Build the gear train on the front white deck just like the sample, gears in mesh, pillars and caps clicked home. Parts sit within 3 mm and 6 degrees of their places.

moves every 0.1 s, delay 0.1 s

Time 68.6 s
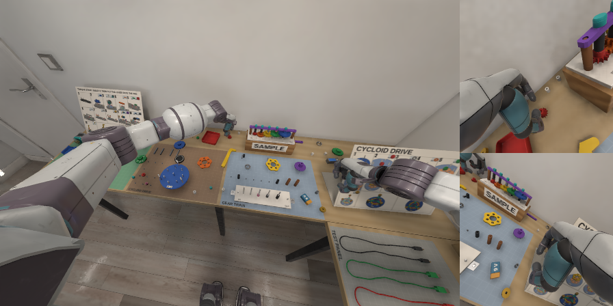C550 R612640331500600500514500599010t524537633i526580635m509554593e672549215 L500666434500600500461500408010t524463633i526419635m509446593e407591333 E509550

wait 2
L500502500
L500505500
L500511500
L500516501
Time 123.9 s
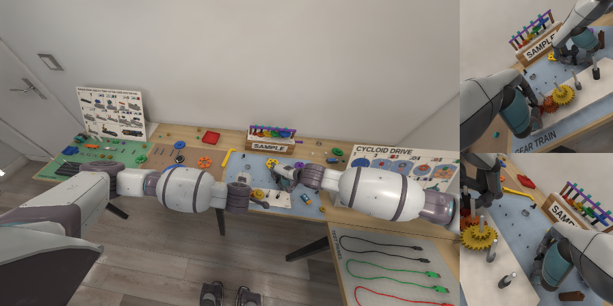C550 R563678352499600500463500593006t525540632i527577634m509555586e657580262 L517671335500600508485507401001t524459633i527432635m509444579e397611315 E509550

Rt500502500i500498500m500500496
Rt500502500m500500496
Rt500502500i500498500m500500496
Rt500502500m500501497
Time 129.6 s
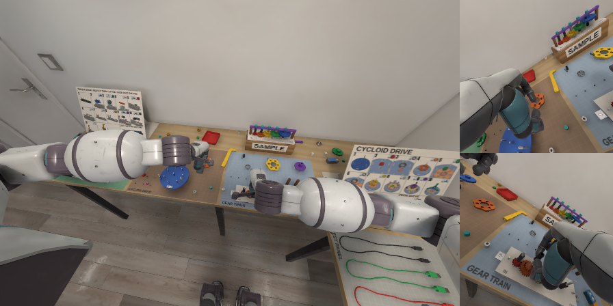C550 R527660334498600508514493599000t524544633i527572635m509556579e638600278 L472640351500600500486500401009t524463633i526421635m509446593e355575299 E509550

hold
hold
hold
R500504500
R500509500
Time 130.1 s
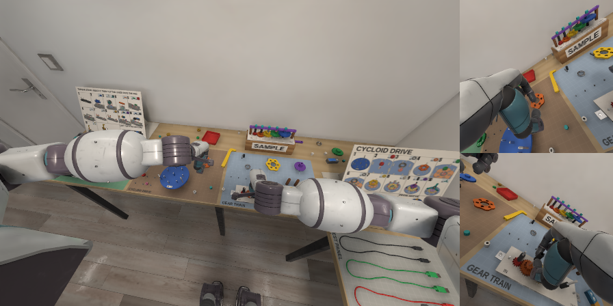C550 R527661334498600508514493599000t524544633i527572635m509556579e638600278 L472640351500600500486500401009t524463633i526421635m509446593e355575299 E509550

R500516500e499504499
R500519500e498505498
R500518500e498506497
R500515500e498505497
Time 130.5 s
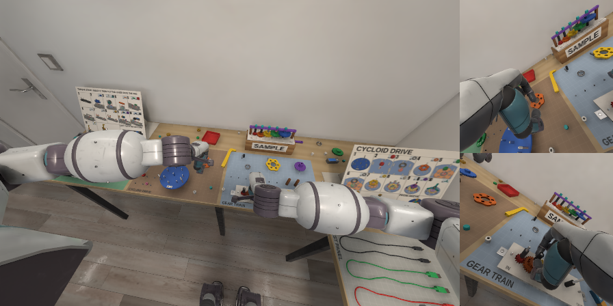C550 R527668333498600508514493599000t524544633i527572635m509556579e637602276 L472640351500600500486500401009t524463633i526421635m509446593e355575299 E509550

R500510499
R500506500
hold
hold
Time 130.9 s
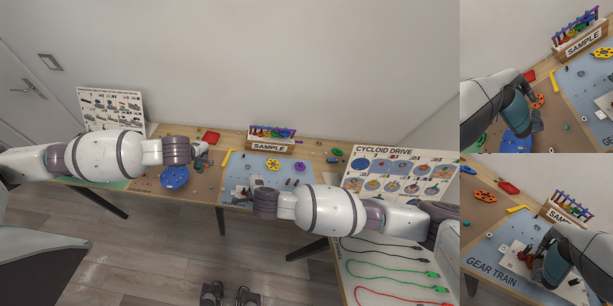C550 R527671334498600508514492599000t524544633i527572634m509556579e637603276 L472640351500600500486500401009t524463633i526421635m509446593e355575299 E509550

hold
R500502500t501504499i501496499
R500500500t500501500i500499500
Rt500499500i500501500
hold
Rt500499500
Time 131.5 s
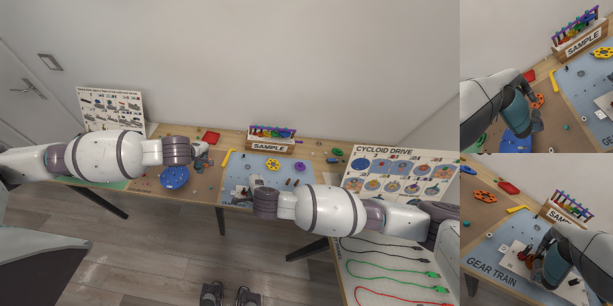C550 R527670333498600508514493599001t524543633i527573635m509556579e637603276 L472640351500600500486500401009t524463633i526421635m509446593e355575299 E509550

Rt500499500i500501500
R501498500t500497500i499503500
R501495500t501493501i499506500m500499504
R500486500t500494500i499506500m500500507
R500477500t500497500i499503500m500500507
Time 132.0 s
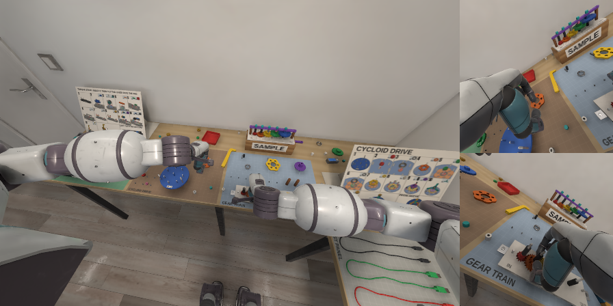C550 R527668333498600508514493599009t524537633i526579635m509555582e637602276 L472640351500600500486500401009t524463633i526421635m509446593e355575299 E509550

R504468501m500500508e507485505
R511464501m500500507e512479503
R521467502m500499506e519475494 L502500500
R532475502499500500500e526473484 L506501500
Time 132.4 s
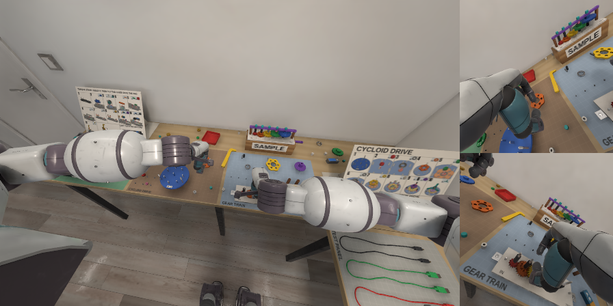C550 R532655334498600508514492599010t524537633i526580635m509555592e642595276 L472640351500600500486500401009t524463633i526421635m509446593e355575299 E509550

R543483503498500500500e532470473 L516502499500501500500
R550489502e533468465 L526504499500502501500
R553492503498500500500e533467460 L539504499500503501500
R554493503e531467458 L549505498500504500500
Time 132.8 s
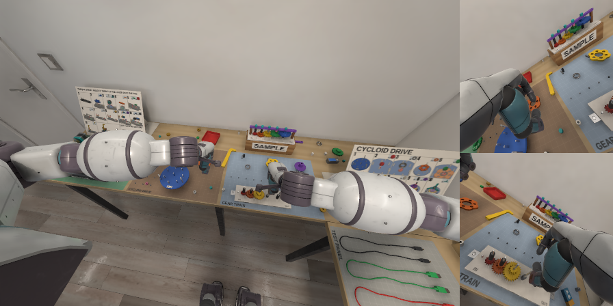C550 R550649335498600506514494599010t524537633i526580635m509554593e656582263 L482641351500600500484500401009t524463633i526421635m509446593e362580306 E509550

R554494501499500500500e527467457 L556507498500504500500
R553493498499500500500 L559507499500504500500
R550492491498500500500 L560506499500504500500
R548494483 L560507497500504500500e555520528
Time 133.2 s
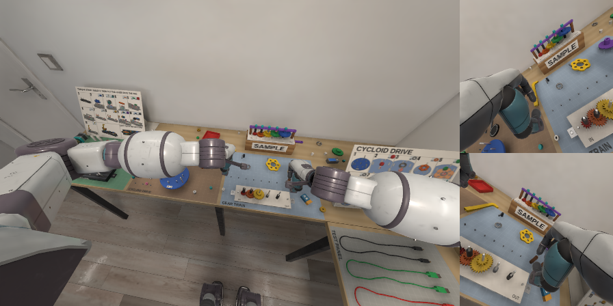C550 R572646334499600504514496599010t524537633i526580635m509554593e666569245 L505644350500600499478499402009t524463633i526421635m509446593e383590319 E509550

R545494475499501499500 L559507497501505500500e555516526
R542493469499501499500 L559506498501505500500e555514523
R541493466498500500500 L559507498500504500500e556514519
R540492465 L559506499500504499500e556512516
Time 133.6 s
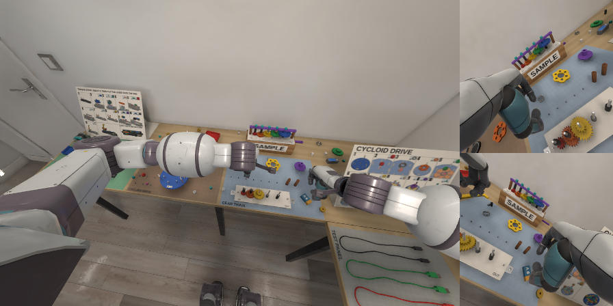C550 R590644322500600502515498599010t524537633i526580635m509554593e672556223 L529647350499600499472499404009t524463633i526421635m509446593e406597329 E509550

R539493466499500500500 L559506498501504499500e555510513
R536495467498500500500 L559508497501505500500e555510511
R530495474 L559507498501505500500e555508508
R524496480 L557508499500504499500e552507505
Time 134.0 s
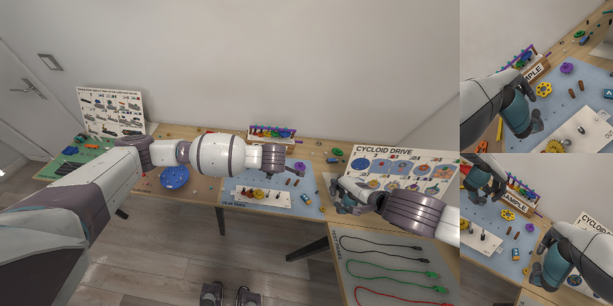C550 R604641309500600501514499599010t524537633i526580635m509554593e672543202 L553650349499600500466499406009t524463633i526421635m509446593e429600335 E509550

R515498488 L551511499500503499500e546507502
R507499494 L542514499500503499500e538507499
R502500499499500500500 L529515499e526507497
L518514500501502499500
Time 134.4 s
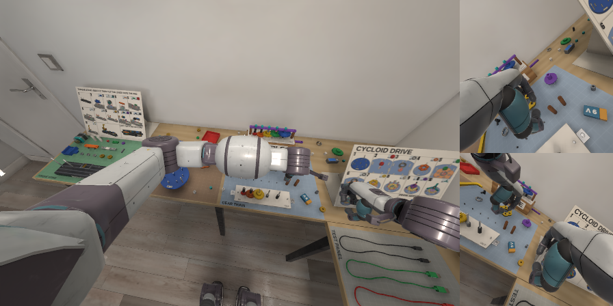C550 R608641306500600500514500599010t524537633i526580635m509554593e671539196 L571655349499600499462499407009t524463633i526421635m509446593e445603335 E509550

L508511500
L502507500
hold
hold
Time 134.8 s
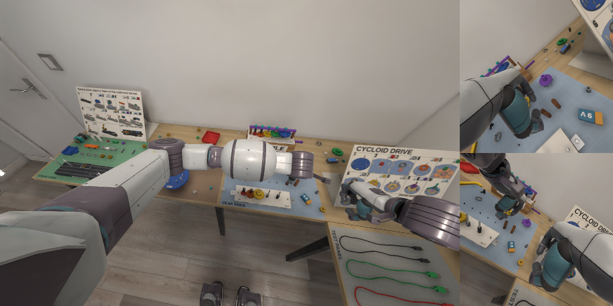C550 R609641306500600500514500599010t524537633i526580635m509554593e671540196 L574658349499600500461500408009t524463633i526421635m509446593e447604334 E509550

hold
L500503501
L500506501
L500513500
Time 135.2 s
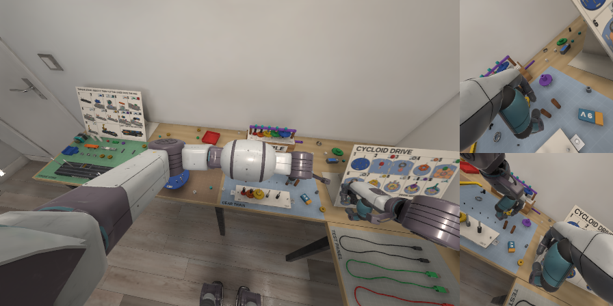C550 R609641306500600500514500599010t524537633i526580635m509554593e671540196 L574659349500600500461500408009t524463633i526421635m509446593e447605333 E509550

L501520500
L501526500e500509494
L500527500e500509494
R500500500 L500521500e499508495
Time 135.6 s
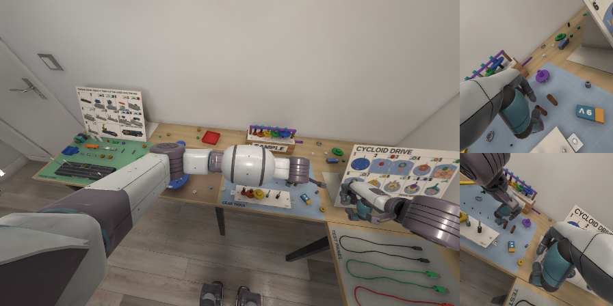C550 R609641306500600500514500599010t524537633i526580635m509554593e671540196 L574668349499600500461500408009t524463633i526421635m509446593e448608331 E509550

L500516500e499507496
L500508500e500503498
L500504500e499501499
Le499500499
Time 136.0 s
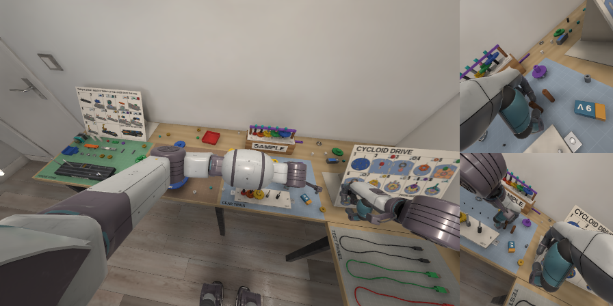C550 R608640306500600500514500599010t524537633i526580635m509554593e671540196 L574673349500600500461500408009t524463633i526421635m509446593e448610330 E509550

hold
hold
hold
Li500502500
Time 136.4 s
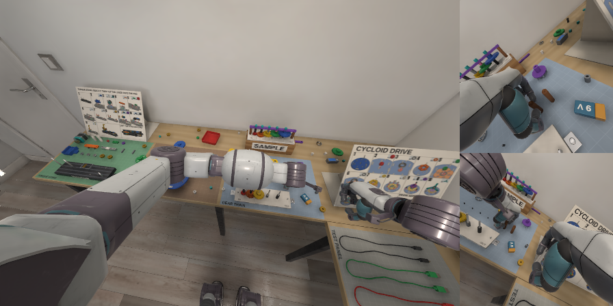C550 R609641306500600500514500599010t524537633i526580635m509554593e671540197 L574673349500600500461500408009t524463633i526421635m509446593e448610330 E509550

L500500499t500497500i501505500
hold
Lt500496500i501505500
Lt500497500i500505500
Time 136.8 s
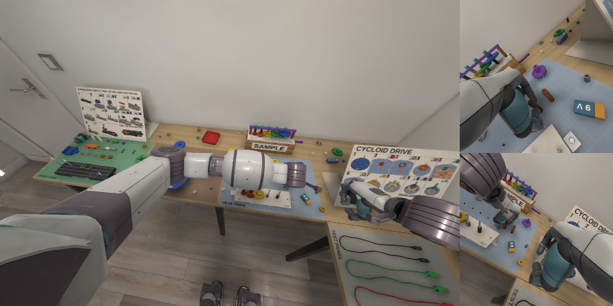C550 R608641306500600500514500599010t524537633i526580635m509554593e671540197 L574673349500600500461500408004t524460633i527426635m509446593e448610330 E509550

Lt500497500i500505500
Lt500501500i500501500
Lt500499499i500501499m500500499
Lt501497498i501503498m500501496
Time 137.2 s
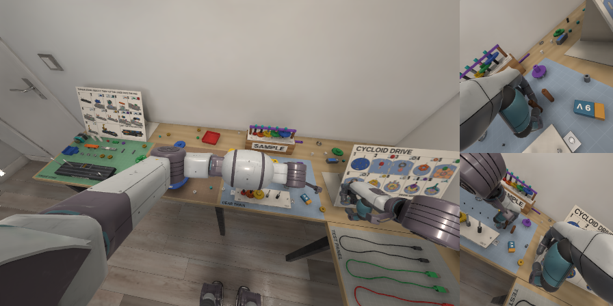C550 R609641306500600500514500599010t524537633i526580635m509554593e671540196 L574673349500600500461500408002t524460634i527428636m509446593e448610330 E509550

Lt501496498i501504498
Lt501495498i501505498m500500496
Lm500500496
Lm500500496
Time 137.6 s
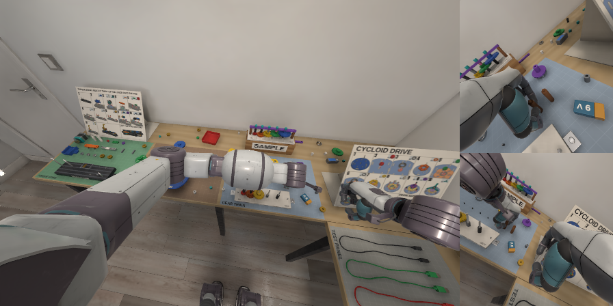C550 R608641306500600500514500599010t524537633i526580635m509554593e671540196 L574673349500600500461500408001t524459633i527429635m509446587e448610330 E509550

Lm500500496
Lm500500496
hold
Lm500500496
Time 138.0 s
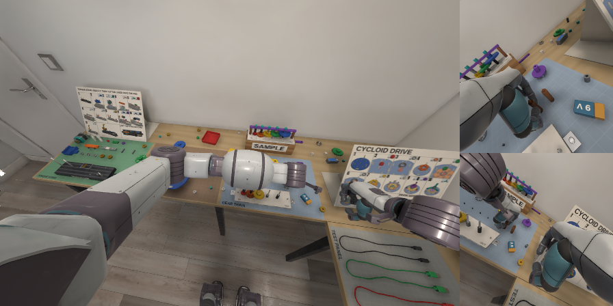C550 R609641306500600500514500599010t524537633i526580635m509554593e671540196 L574673349500600500461500408001t524459633i527429635m509446582e448610330 E509550

hold
hold
Lm500498499
L500499500
L500495500
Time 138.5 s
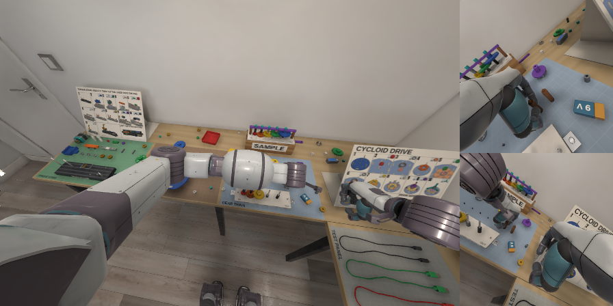C550 R608641306500600500514500599010t524537633i526580635m509554593e671540196 L574673349500600500461500408001t524459633i527429635m509444579e448610330 E509550

L500488500
L500473500e499490508
L500461500e500484511
L500460500e500483511
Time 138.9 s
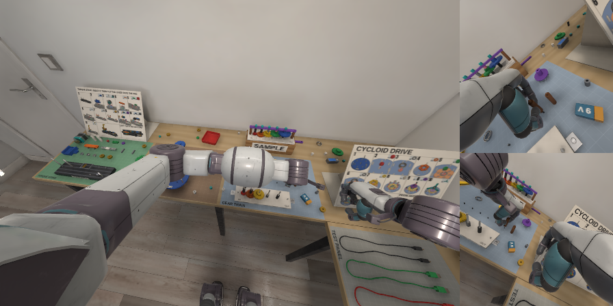C550 R608641306500600500514500599010t524537633i526580635m509554593e671539196 L574663348500600500461500408001t524459633i527429635m509444579e447606332 E509550

L500469500e501487508
L500484500e501494504
L500494501e501498502
Le500499500
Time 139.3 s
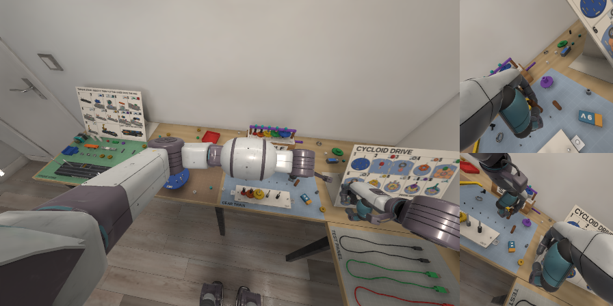C550 R608641306500600500514500599010t524537633i526580635m509554593e671540196 L574655349500600500461500408001t524459633i527429635m509444579e447603334 E509550

hold
L500499500t501494498i501505498
L500498500t501492497i501507496
L499496500500499500500i501508496
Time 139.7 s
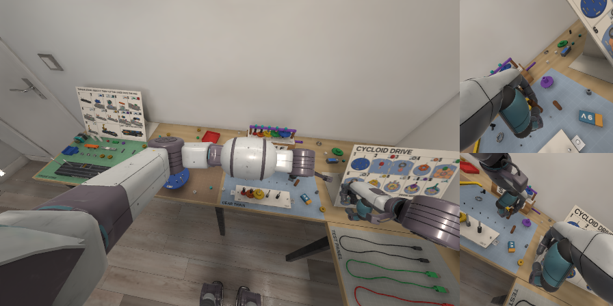C550 R609641306500600500514500599010t524537633i526580635m509554593e671540196 L574655349500600500461500408001t524458633i527429635m509444579e448603335 E509550

L495491499t501492497
L489488497500499500500
L479486495500498499500
L468488493501496499500e473497501
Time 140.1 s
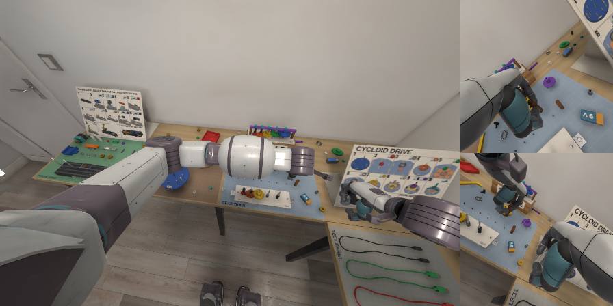C550 R608641306500600500514500599010t524537633i526580635m509554593e671540196 L569650348500600500463500407001t524458633i527430635m509444579e443602335 E509550

L458493491501495500500e464498499
L452496490501495500500e459500495
L448499489501494500500e455502491
L447500489501494500500e454501490
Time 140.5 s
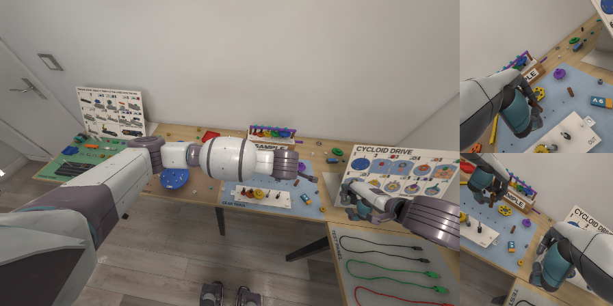C550 R608641306500600500514500599010t524537633i526580635m509554593e671540196 L551648344502600502470503405001t524458633i527430635m509444579e427602333 E509550

L447501489501494501500e454500488
L447501489501494501500e454499486
L447501488501494500500e454497484
L448502488501494501500e454496483
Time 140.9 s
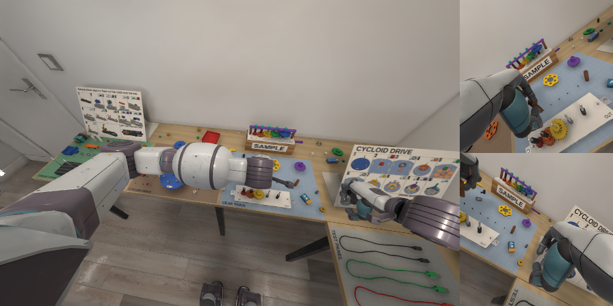C550 R608641306500600500514500599010t524537633i526580635m509554593e671540196 L529648339502600504478505403001t524458633i527430635m509444579e407602327 E509550

L453504490501495501500e459497483
L460508492501496501500e464498483
L471517494500497501500e473502484
L482521497500497500500e483504487
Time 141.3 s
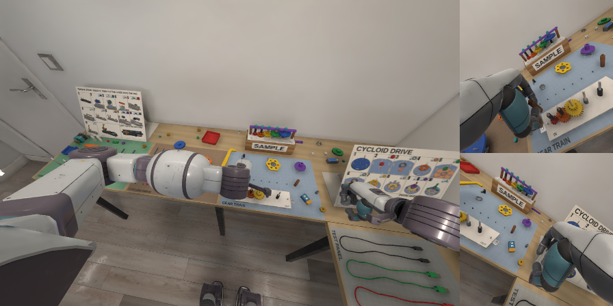C550 R609640306500600500514500599010t524537633i526580635m509554593e671539196 L513651335501600506484506402001t524458633i527430635m509444579e393601320 E509550

L491527498e492507489
L496529498e497509491
L500524500
L500518500
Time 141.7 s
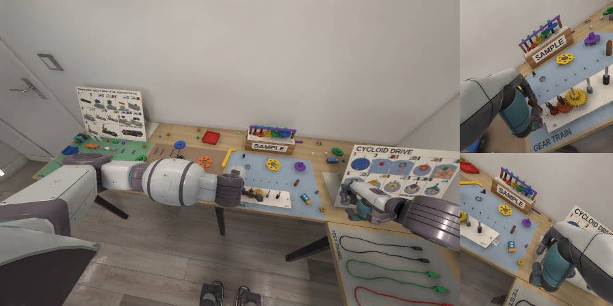C550 R608641306500600500514500599010t524537633i526580635m509554593e671540196 L510662335501600506486506401001t524458633i527430635m509444579e390604316 E509550

L500511500
L500506500
L500502500501500500500
hold
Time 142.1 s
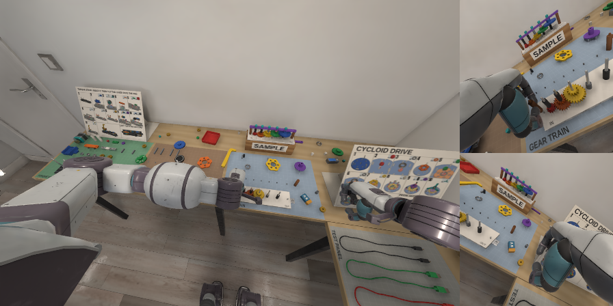C550 R608641306500600500514500599010t524537633i526580635m509554593e671540196 L510665335501600506485506401001t524458633i527430635m509444579e390606315 E509550

hold
L501502500
L501505500
L501507500
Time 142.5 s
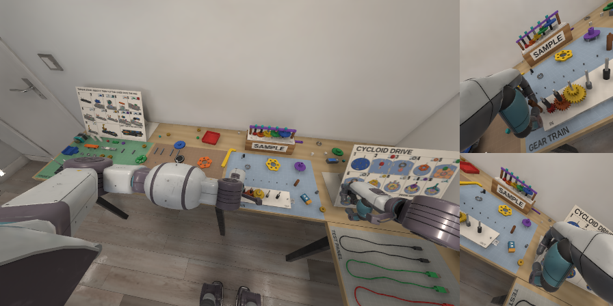C550 R608641306500600500514500599010t524537633i526580635m509554593e671540196 L511666335501600506485507401001t524458633i527430635m509444579e390606315 E509550

L500507500
L500507500
L500507500
hold
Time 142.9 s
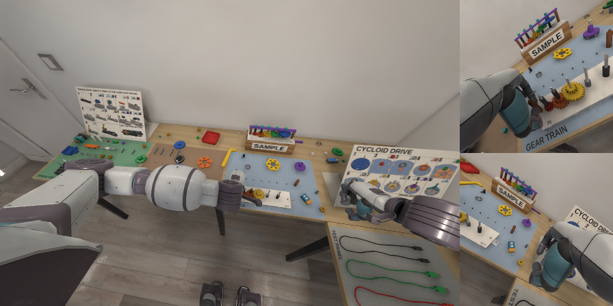C550 R609641306500600500514500599010t524537633i526580635m509554593e671540196 L511668335501600507485507401001t524458632i527430635m509444579e391607314 E509550

hold
hold
hold
L499503500
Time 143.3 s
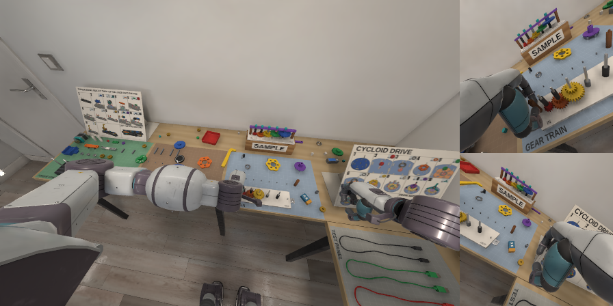C550 R608641306500600500514500599010t524537633i526580635m509554593e671540197 L511668335501600507485507401001t524458632i527430635m509444579e391607314 E509550

L499502500
L499502499e500498502
L499502498
L498502499
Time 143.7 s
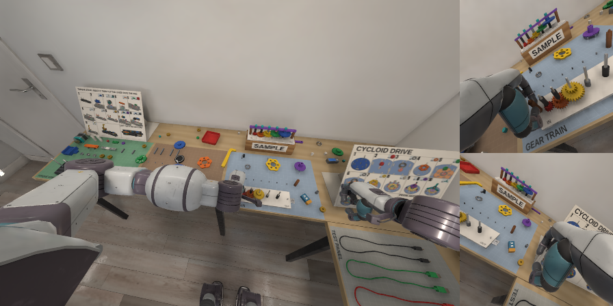C550 R608641306500600500514500599010t524537633i526580635m509554593e671540196 L511668334501600507486507401001t524458632i527430635m509444579e390607314 E509550

L498502500
L498502502
L499502503
R500500500 L500502503
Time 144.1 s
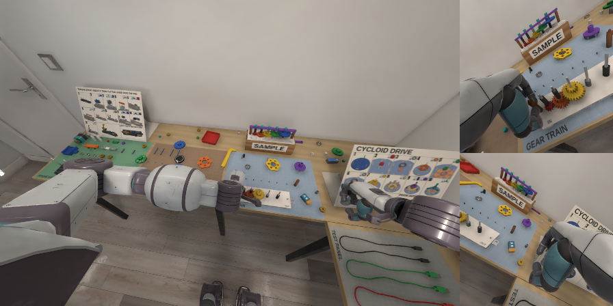C550 R608641306500600500514500599010t524537633i526580635m509554593e671540196 L510668335501600507485507401001t524458632i527430635m509444579e390606314 E509550

L502503502
L503502500
L503500499
L502499498
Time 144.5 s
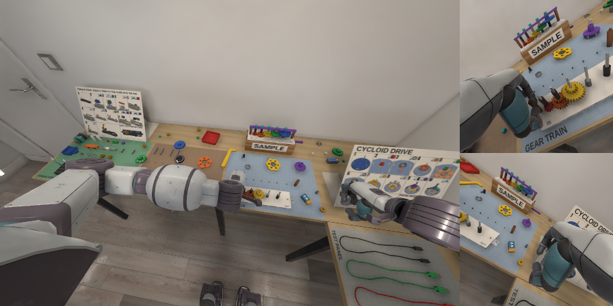C550 R608640306500600500514500599010t524537633i526580635m509554593e671539196 L511669335501600506485507401001t524458633i527430635m509444579e391607314 E509550

L500500497
L499502498
L498503500
hold
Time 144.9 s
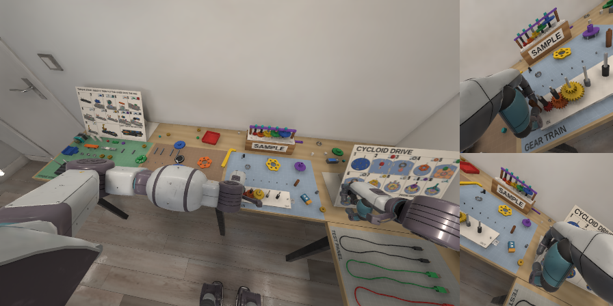C550 R608641306500600500514500599010t524537633i526580635m509554593e671539196 L511669335501600507485507401001t524458633i527430635m509444579e391607314 E509550

hold
hold
L500502499t502490496i502510496
L500504500t502489495i502510495
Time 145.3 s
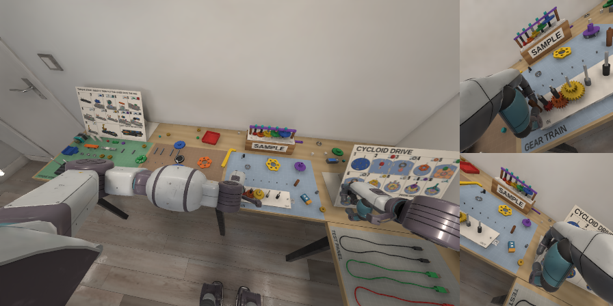C550 R608641306500600500514500599010t524537633i526580635m509554593e671539196 L511670335501600507486507401001t524458633i527430635m509444579e391607314 E509550

L500505501
L500505501
hold
L499503500
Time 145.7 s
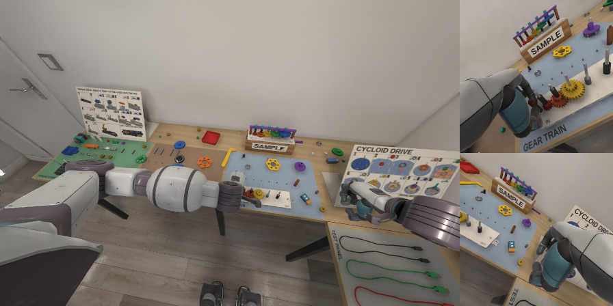C550 R609640306500600500514500599010t524537633i526580635m509554593e671539196 L511671335501600507485507401000t524458632i527430635m509444579e391608314 E509550

L498503499
L498503498
L499503497
L500502497
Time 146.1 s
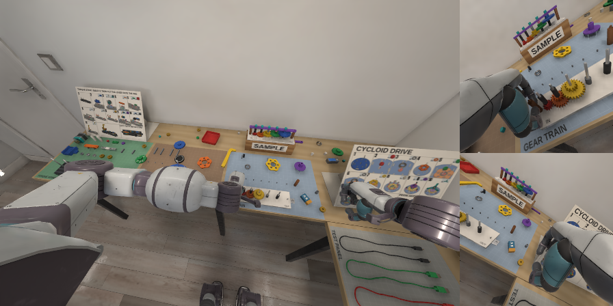C550 R608641306500600500514500599010t524537633i526580635m509554593e671539196 L510671335501600507486507401000t524457632i527429635m509444579e390608313 E509550

L501502497
L503502497
L503502498
L503502499
